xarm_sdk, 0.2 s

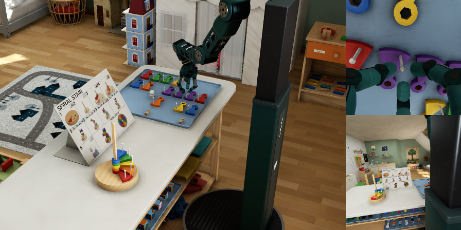R 400 -270 70, 11 -8 -99, 96 -24 13, 22, tips 0 -19 152, 17 10 152, -17 10 153. Base. Camera -529 1862 1327, 37 -77 -52, -90 -43 1
arm.set_servo_cartesian([399.7, -270.3, 70.4, 172.7, 3.1, 75.3])
arm.set_gripper_position(128)
arm.move_thumb(0.0, -19.0, 152.3)
arm.move_index(16.9, 9.7, 152.0)
arm.move_middle(-17.1, 9.9, 152.8)
base.move(0.0, 0.0, 0.0)

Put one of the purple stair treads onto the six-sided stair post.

arm.set_servo_cartesian([398.7, -268.9, 70.1, 173.0, 3.3, 75.3])
arm.move_thumb(0.0, -18.9, 152.3)
arm.move_index(17.2, 9.3, 152.0)
arm.move_middle(-17.1, 9.7, 152.8)
